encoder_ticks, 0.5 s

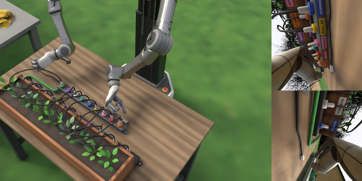R joints 59 30 -112 72 12 -85 68, 689 -305 66, 11 -89 -44, 99 14 -4, 8, tips 16 33 134, 17 68 135, 7 47 80, -11 43 71. L joints 60 35 -118 82 12 -89 75, 649 338 66, 11 89 -44, -99 13 3, 9, tips 16 -33 134, 16 -68 135, 7 -47 80, -11 -44 71. Torso joints 866. Base. Camera 1334 932 1340, -52 -38 -77, -61 79 2
2714,2388,775,2866,2183,1077,2824,8,16,33,134,17,68,135,7,47,80,-11,43,71,2732,2451,704,2980,2185,1040,2902,9,16,-33,134,16,-68,135,7,-47,80,-11,-44,71,866,0,0,2048

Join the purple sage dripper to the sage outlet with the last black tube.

2698,2374,766,2823,2176,1106,2835,9,16,33,134,17,68,135,7,47,80,-11,43,71,2698,2434,691,2912,2163,1086,2920,9,16,-33,134,17,-68,135,7,-47,79,-11,-44,71,867,0,0,2048
